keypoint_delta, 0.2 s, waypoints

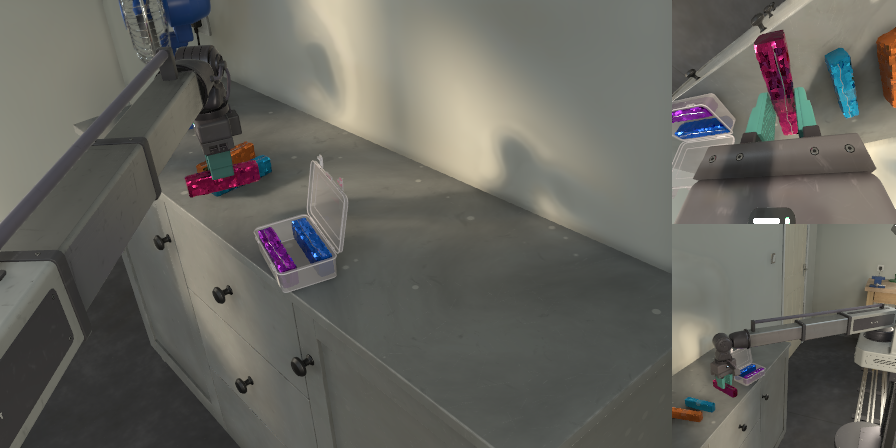R -263 550 1099, 0 100 1, -33 -1 95, 27. Base. Camera 644, -6 53 85, 99 10 0

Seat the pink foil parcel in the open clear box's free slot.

R505500493496500503503500496 B500500500
